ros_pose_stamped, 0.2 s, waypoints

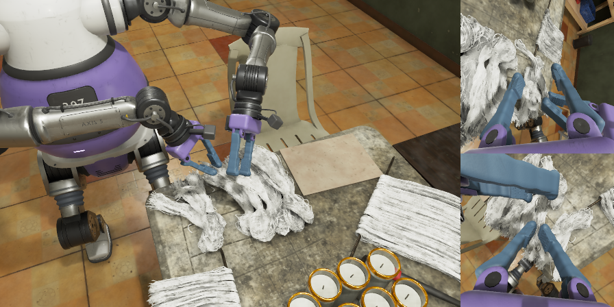R 459 273 871, 24 49 -84, 55 -78 -30, 5. L 498 324 882, 63 -41 -66, 35 -61 71, 50. Camera 976 111 1500, -63 25 -73, 37 93 0
right_pose: {position: {x: 0.4588, y: 0.2725, z: 0.8707}, orientation: {x: -0.924, y: -0.253, z: -0.189, w: 0.215}}
right_gripper: {position: 0.0053}
left_pose: {position: {x: 0.4983, y: 0.3240, z: 0.8819}, orientation: {x: 0.862, y: 0.298, z: 0.253, w: 0.323}}
left_gripper: {position: 0.0501}

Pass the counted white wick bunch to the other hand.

right_pose: {position: {x: 0.4592, y: 0.2718, z: 0.8708}, orientation: {x: -0.926, y: -0.253, z: -0.189, w: 0.209}}
right_gripper: {position: 0.0003}
left_pose: {position: {x: 0.5089, y: 0.3179, z: 0.8711}, orientation: {x: 0.862, y: 0.298, z: 0.253, w: 0.322}}
